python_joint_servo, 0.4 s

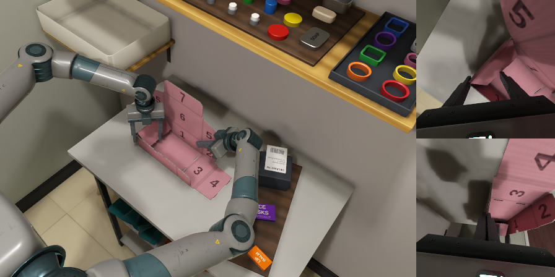R joints 67 23 -66 59 -72 68 -67, 753 -39 62, -1 74 -67, -100 0 1, 3. L joints 89 27 -101 89 -90 80 -69, 646 139 53, -3 2 -100, 76 -65 -4, 84. Torso joints 681. Base. Camera 88 -530 1142, 51 35 -78, 62 -78 6
right.servo_j([1.164, 0.402, -1.149, 1.031, -1.262, 1.189, -1.171])
right.gripper.move(0.003)
left.servo_j([1.549, 0.479, -1.761, 1.549, -1.569, 1.401, -1.209])
left.gripper.move(0.084)
torso.move(0.681)
base.move(0.000, 0.000, 0.000)

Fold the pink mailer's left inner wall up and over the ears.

right.servo_j([1.166, 0.380, -1.147, 0.980, -1.247, 1.229, -1.233])
right.gripper.move(0.000)
left.servo_j([1.528, 0.493, -1.768, 1.561, -1.592, 1.377, -1.216])
left.gripper.move(0.073)
